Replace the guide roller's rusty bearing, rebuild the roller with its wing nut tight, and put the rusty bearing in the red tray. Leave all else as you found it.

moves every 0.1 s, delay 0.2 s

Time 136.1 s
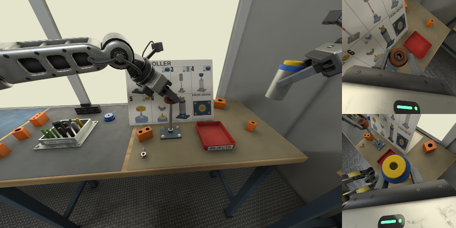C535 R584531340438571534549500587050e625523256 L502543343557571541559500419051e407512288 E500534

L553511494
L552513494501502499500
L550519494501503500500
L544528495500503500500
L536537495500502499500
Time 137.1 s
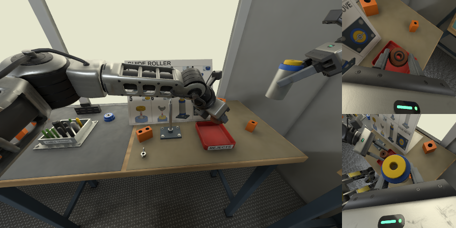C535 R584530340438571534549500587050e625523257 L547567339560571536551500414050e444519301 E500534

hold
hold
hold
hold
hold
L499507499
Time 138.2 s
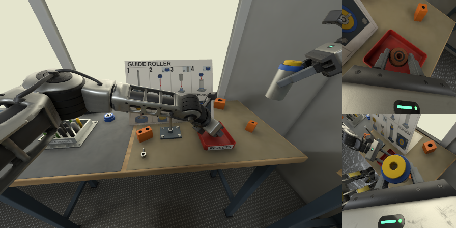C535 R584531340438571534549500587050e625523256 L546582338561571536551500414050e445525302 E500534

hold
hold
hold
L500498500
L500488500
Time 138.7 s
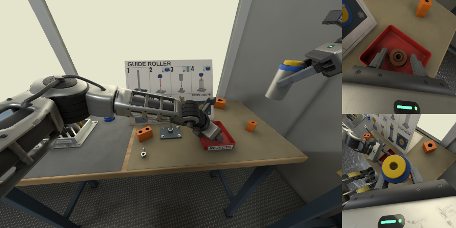C535 R584530340438571534549500587050e625523256 L546585338561571536551500414064e445528303 E500534

L499475499
L494462497500498500500e492475496
L486455494500496500514e486470494
L473461487500494500500e473470491
L462472481500491500500e465475489
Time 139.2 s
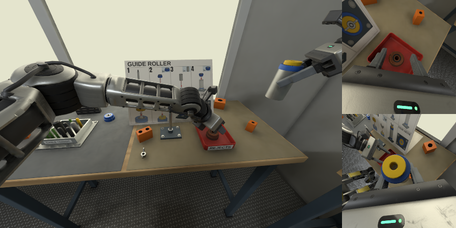C535 R584531340438571534549500587050e625523256 L544573338560571537553500415064e443522302 E500534

L455480479500489500500e461480487
L451484481500488500500e460484485
L448488487500488500500e459489483
L446492493500488500500e458494481
L445496500499488500500e459499479
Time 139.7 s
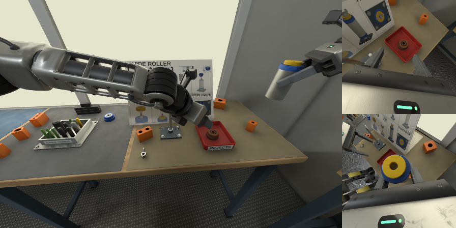C535 R584531340438571534549500587050e625523256 L522559328552570548568500426078e425509295 E500534

L444498506499488501500e459502477
L444500511500488501500e461506476
L445501513500488500500e463509475
L445502515500488500500e466510474
L446504517500488501500e470511475
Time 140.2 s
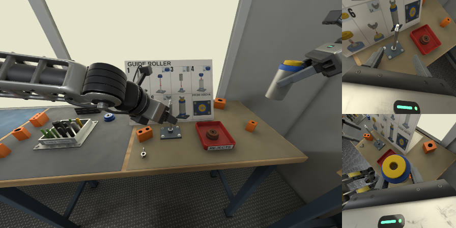C535 R584530340438571534549500587050e625523256 L492557329540570559582500443078e402508283 E500534

L448506520500488501500e475512477
L449508522500488500500e481513480
L451510525500488500500
L453512527500488500500
L455514530500488500500
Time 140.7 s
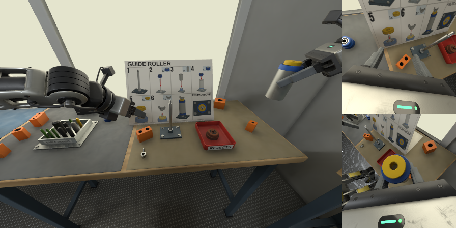C535 R584530340438571534549500587050e625523256 L463560340526571566593500463078e386515269 E500534

L456515532500488500500
L457516532500489501500e499504500
L458516532500489500500
L458515533500488500500
L459515531500489500500
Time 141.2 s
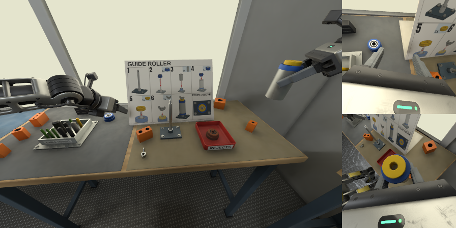C535 R584530340438571534549500587050e625523256 L438568356511571570599500484078e383521266 E500534

L467512525501491500500
L477508518501493500500
L489504509
L497501503
hold
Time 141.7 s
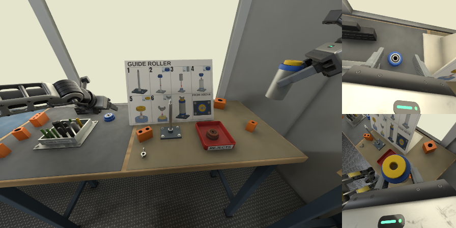C535 R584530340438571534549500587050e625523256 L420575370499571571600500501078e384524269 E500534

hold
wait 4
L501499500
hold
hold
hold
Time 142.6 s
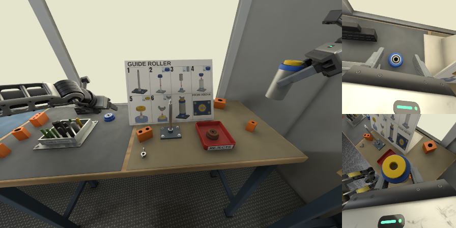C535 R584530340438571534549500587050e625523256 L420575370499571571600500501078e385524270 E500534

L498508500
L497516500
L498521499
L499521499e502505504
L499518500
L500512500
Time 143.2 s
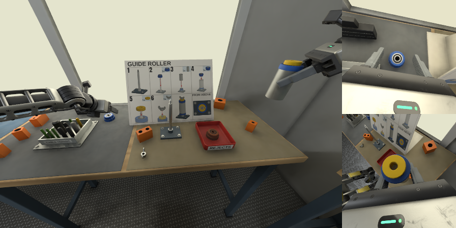C535 R584530340438571534549500587050e625523256 L419581370499571571600500501078e384526270 E500534

L500506500
L500502500
hold
L500500499500500500460
L500499499500500500460
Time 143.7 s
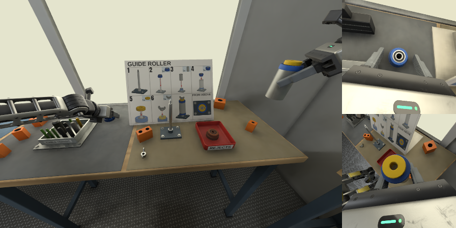C535 R584530340438571534549500587050e625523256 L419586370499571571600500501078e385528271 E500534

L499499500500500500460
L500500500500500500460
L500498500500500500490
L500488500500500500490
L501475500500500500490
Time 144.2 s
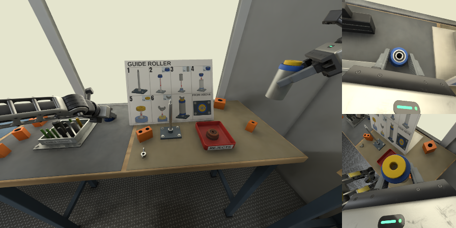C535 R584530340438571534549500587050e625523256 L419586370499571571600500501050e385528271 E500534

L508463497
L515455495e502481498
L524454492
L531458490
L533461489
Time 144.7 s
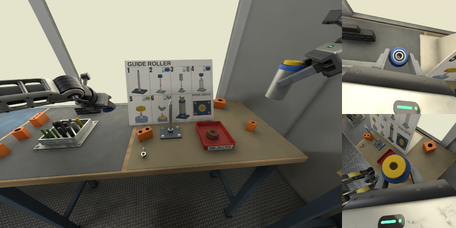C535 R584530340438571534549500587050e625523256 L424569368499571571600500501050e385522270 E500534

L535462489500501500500
L538465488500504500500e513480507
L541469487500508500500e513481506
L544475486500512500500e512485506
L546480486500515500500
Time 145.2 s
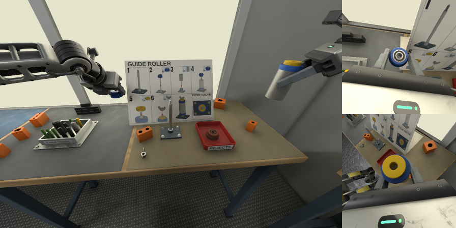C535 R584531340438571534549500587050e625523256 L444548362502571571600500497050e390512273 E500534

L545486486500517500500
L542492486500518500500
L538497487500519499500
L536499488500519499500
L535499488500518500500e508499507
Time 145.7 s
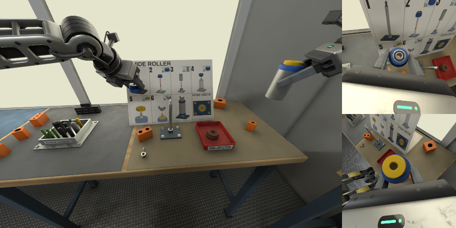C535 R584531340438571534549500587050e625523256 L468540355523571567594500467050e396507277 E500534

L535500488500518500500e509500508
L535500488500519500500e509502509
L534501487500519500500e510503510
L534500486500518500500
L533501487500518499500
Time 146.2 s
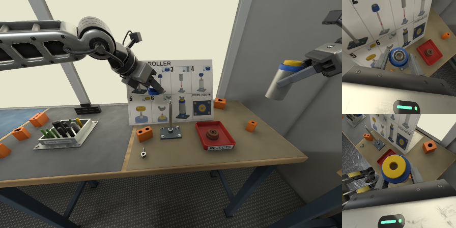C535 R584531340438571534549500587050e625523256 L488540349545571554577500436050e401508281 E500534

L525506491500514499500
L515510494500509500500
L507507497
L502502499
hold
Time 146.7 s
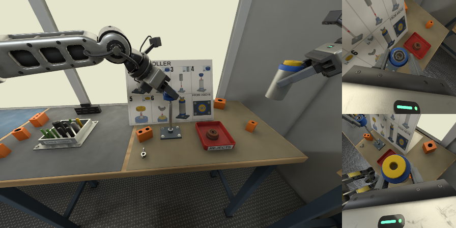C535 R584531340438571534549500587050e625523256 L501543344557571541559500419050e406511287 E500534

hold
L499500500
hold
L498500500
hold
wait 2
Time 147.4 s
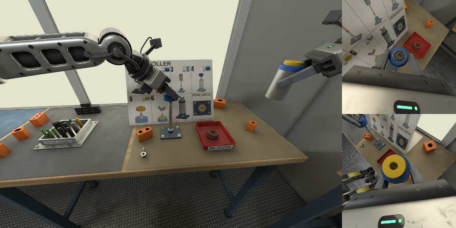C535 R584531340438571534549500587050e625523256 L501544344557571541559500419050e406511287 E500534

L500505499
L500511499
L500514500
L500515500
L500517499
L500521499
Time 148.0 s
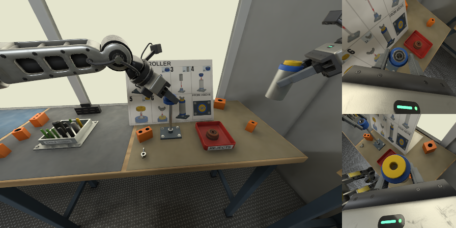C535 R584531340438571534549500587050e625523256 L501548344557571541559500419050e406513287 E500534

L499530499e499510502
L499539499e499513503
L500543499e501517505
L500542499e501518505
L500535499e501516504
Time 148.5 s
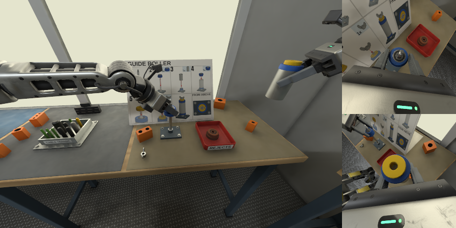C535 R584530340438571534549500587050e625523256 L501562344557571542559500419050e405518288 E500534

L500525499e500510502
R500499499 L499517499
L500512499500500500520
L500506499
hold
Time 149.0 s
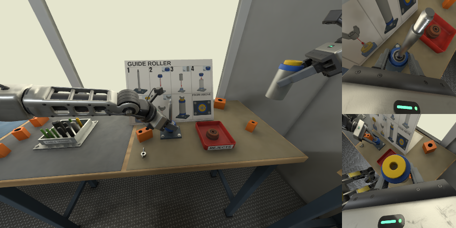C535 R584530340438571534549500587050e625523256 L501579344557571542559500419050e405525290 E500534

L499499500
R498499500 L498498499
R488499500 L493491495
R476499501 L486483490499500500500
R462498502 L478479484496496501500
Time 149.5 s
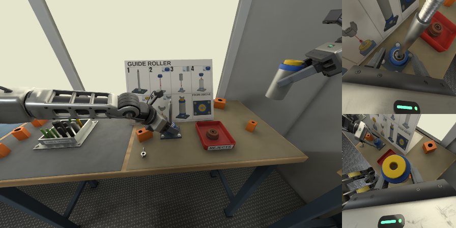C535 R584530340438571534549500587050e625523256 L500581343557571542559500419070e405526290 E500534

R453498502 L474479480493490503464
R449498502 L477488479489485506500
R448498503e490489516 L481499480485481507500
R448498503e488487518 L485505482484479508500
R448498503e486488520 L487507483484479508500
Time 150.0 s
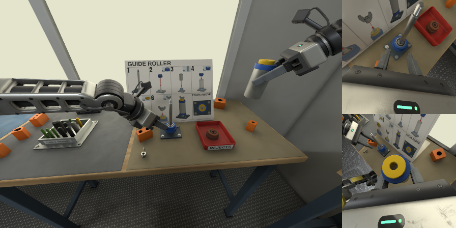C535 R563530341438571534549500587050e623521262 L490571334548577541569495428034e398520283 E500534

R449498503e483488522 L488508483485479508500
R449498503e481488522 L488508484485479507500
R449498502e478487523 L488507483484479507500e512489505
R448498502e475486523 L488506482484480507500
R448497502e472486523 L489506482485480508500
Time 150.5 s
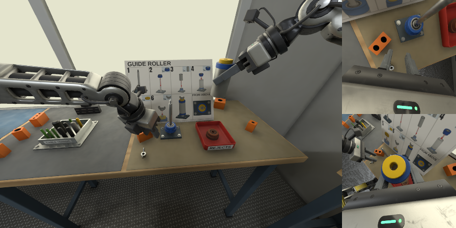C535 R534530342438571534549500587050e614514273 L482575325522593530592490463034e403514285 E500534

R449498503e469486523 L489506482485480508500
R449500503e468487521 L490506483486482506500
R452505503 L492505486488485505500
R467522502 L495503492493491503500
R485540501
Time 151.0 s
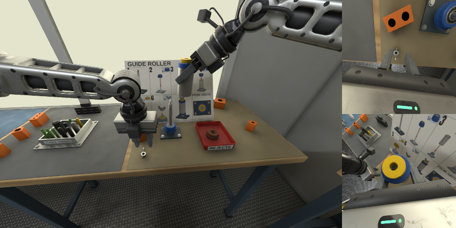C535 R505530343438571534549500587050e598507285 L477579315503600506600497502034e408510288 E500534

R496547500
R500544500
R501534500
R501524500e502506501
R501518500
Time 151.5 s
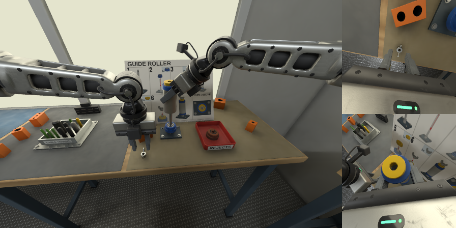C535 R496549344438571534549500587050e593513291 L475579313500600500599500510034e409510288 E500534

R500516499
R501516499
R501514500
R500508500
R500502499
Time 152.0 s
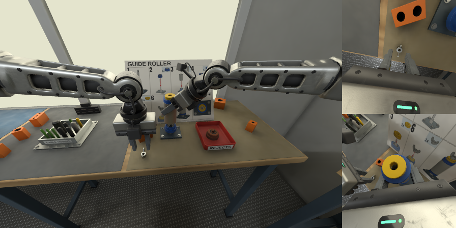C535 R496560344438571534548500587050e594516292 L475579313500600500599500510034e409510288 E500534

R500499499
hold
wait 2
L501499500
hold
hold
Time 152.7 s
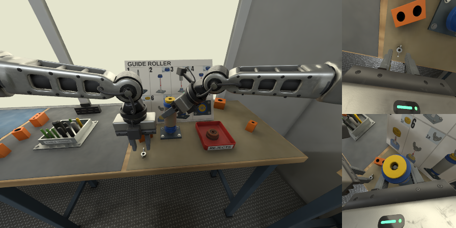C535 R496563344438571534549500587050e594517292 L475579313500600500599500510034e409510288 E500534

hold
R501501500
R501503500
R501506500
R501507500 L500502499
R500507500 L500509499500499500500
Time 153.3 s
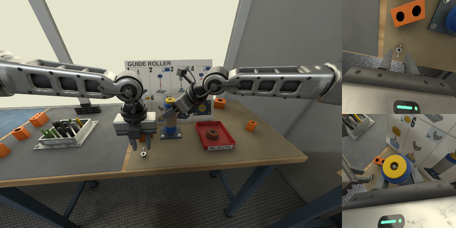C535 R496564344438571534548500587050e594518292 L476579313500600500599500510034e409510289 E500534

R500506500 L500517499500497500500
R500505499 L500521499
R500503499 L500519499
L500511500
hold
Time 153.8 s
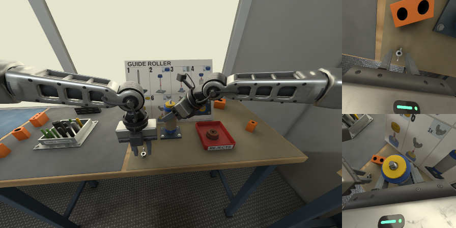C535 R496568344438571534549500587050e594519292 L476587313500600500599500513034e409513290 E500534

hold
R500500500500500500528 L500500500500500500466
hold
hold
hold
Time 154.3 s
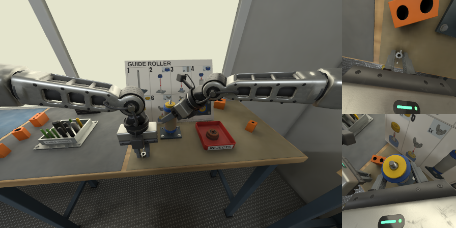C535 R496568344438571534549500587075e594519293 L476588313500600500599500513017e410515290 E500534

R502501499 L500498500
R509500495 L500488500
R517498490 L500475501
R528496484 L500461500
R536495479 L500452500
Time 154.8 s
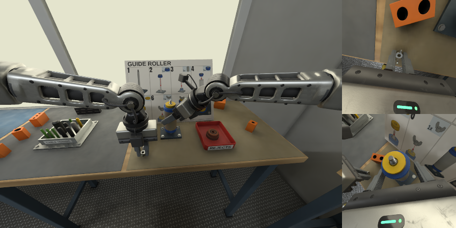C535 R499568342438571534549500587078e596520291 L476585313500600500599500513017e410514290 E500534

R540495477e535501468 L501448500e502476490
R540495477e533502465 L501447501500500501500
R540495477 L504448504
R540495477 L509452510
R539495478 L517461521
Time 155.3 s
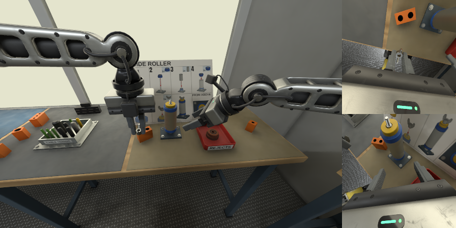C535 R519565331438570535549500587078e613520277 L476558313500600500599500513017e409503285 E500534

R537495479 L525472531
R530496483 L530485537
R521498488 L532496539
R510499494 L532501540
R503500499 L530504538
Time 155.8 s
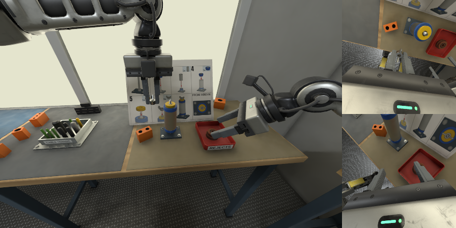C535 R538562320438570535549500587078e626527256 L488542328500600499599500513017e425497289 E500534

L521509527
L511512515
L504509507
hold
hold
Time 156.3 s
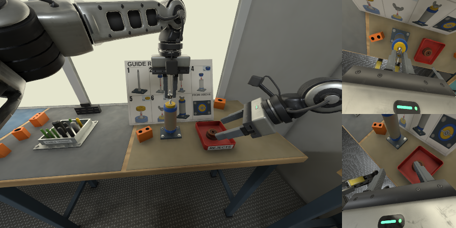C535 R540562319438571534549500587078e627528253 L499545342500600500599500513017e446502295 E500534

hold
L499503501
L499507501
L500509500
L500508500500504500500
L500506500500523500500
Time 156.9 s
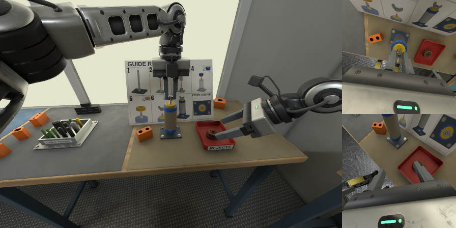C535 R540562320438571534549500587078e627528253 L499547342500600500599500513017e446503296 E500534

L500502500500544500500
L500500500500553500500
L500500500500555500500
L500500500500555500500e500502502
L500500500499552500540
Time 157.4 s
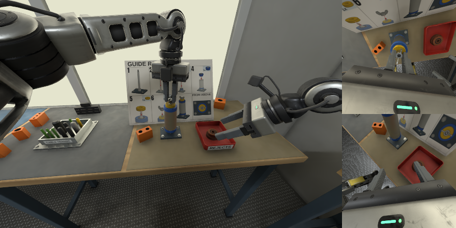C535 R540562320438571534549500587078e627528253 L499549342500600500591500459017e445505297 E500534

L500500500499533500540
L501500500500511500535
L500500500
L499500501500500500500
L492499506
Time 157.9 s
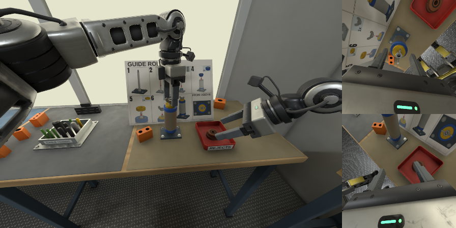C535 R540562320438571534549500587078e627528253 L499550342500600500543500410060e444507297 E500534

L485499510500499500500
L477499509500495500500
L474500507500490500500
L481500512500488500500
L494500521500488500500
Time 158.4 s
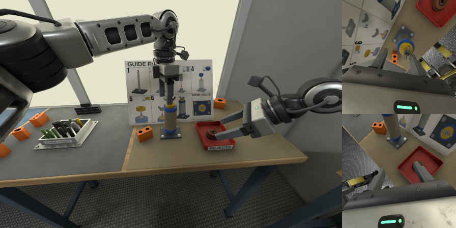C535 R540562320438571534549500587078e627528253 L493549345500600500546500411060e441507297 E500534

L509501523500488500500
L520501518500488500500
L524500506501487501500
L522500493501487501500
L512500481501488500500
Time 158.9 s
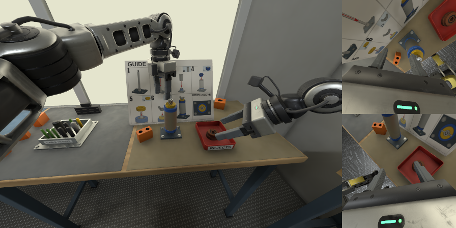C535 R540562320438571534549500587078e627528253 L492549354500600499564499424060e450509298 E500534

L501500475500489499500
L497500481500493499500
hold
hold
hold
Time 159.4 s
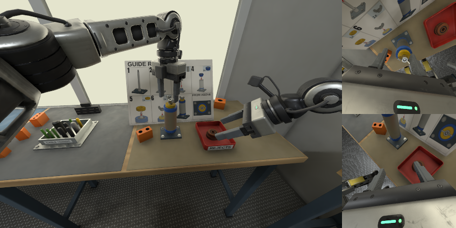C535 R540562320438571534548500587078e628528253 L497549347500600501579500438059e446507298 E500534

L489500489500495500500
L479500480500490500500
L473500487499488500500
L475500501499488500500
L484501516499488501500
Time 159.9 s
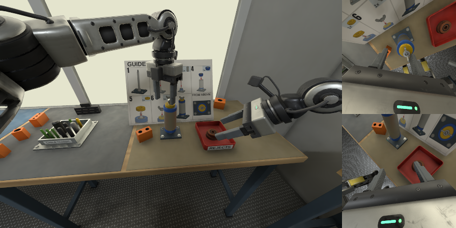C535 R540562320438571534548500587078e627528253 L493549342500600501583500444060e438506296 E500534

L494500525500488501500
L508501525500488501500
R500500500 L517500519501488500500
L522500505501488500500
L521500490501488500500
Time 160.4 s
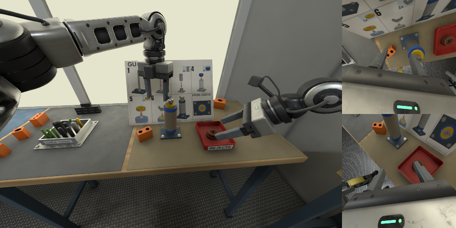C535 R540562320438571534549500587078e627528253 L487550349500600499594500465059e440507297 E500534

L514501476500488500500
L505501467500488500500e478488494
L493500468500488500500
L483500474499488500500
L477500490499488500500
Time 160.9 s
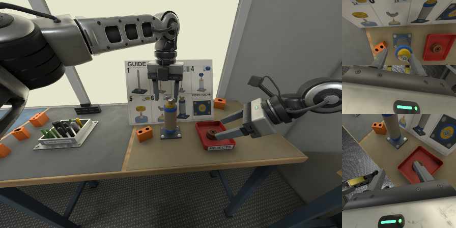C535 R540562319438571534548500587078e627528252 L495550343500600500599500487059e441505296 E500534

L477500504500488500500
L483500518500488500500
L493500526500488500500
L506501525500488500500
L516500517500488500500
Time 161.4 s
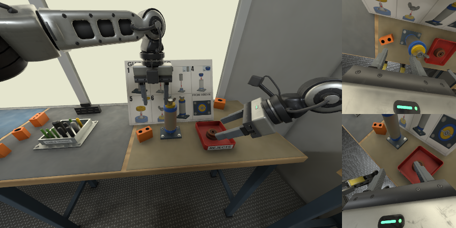C535 R540562320438571534549500587078e628528253 L486550340500600500600500510060e431503294 E500534

L523500501500488500500
L525500487501488500500
L520501475501488500500
L511501468500488500500
L497500469500488500500
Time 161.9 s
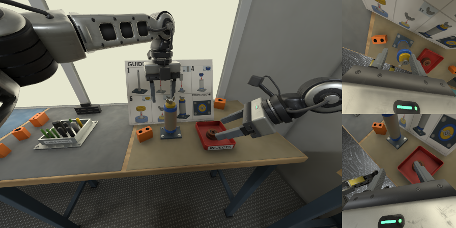C535 R540562319438571534549500587078e627528253 L494550344500600500595500533059e441504296 E500534

L486499478500488500500
L479500493499488500500
L476500507499488500500
L481500519500488500500
L491500525500488500500
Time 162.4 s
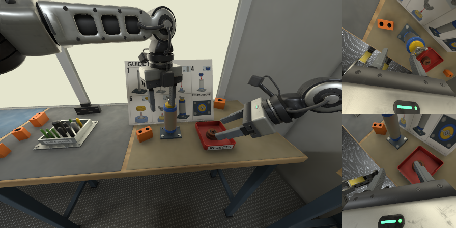C535 R540562319438571534548500587078e627528253 L492550332500600500585500553060e432500293 E500534

L506501522500488500500
L519501514500488500500
L527501501500488501500
L530501488500488500500
L523500478501488500500e507489495
